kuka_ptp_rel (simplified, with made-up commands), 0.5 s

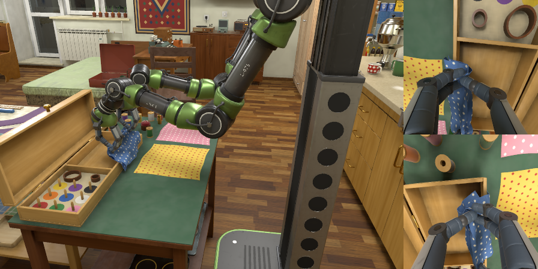R joints -15 19 87 -11 -67 -164, 632 -93 860, 0 0 -100, -100 1 0, 0, tips 0 2 139, 12 10 145, -12 11 145. L joints -15 20 85 -10 -66 -165, 639 90 859, -1 0 -100, 100 -1 -1, 0, tips 0 -10 139, 12 -18 145, -12 -19 145. Torso joints 632. Base. Camera 177 1028 1371, 11 -90 -42, -99 -13 1

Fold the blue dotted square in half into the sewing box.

R: PTP_REL {A1 1.14, A2 6.60, A3 -13.97, A4 0.07, A5 7.47, A6 0.27}
L: PTP_REL {A1 1.04, A2 6.90, A3 -14.61, A4 -0.02, A5 7.80, A6 0.38}
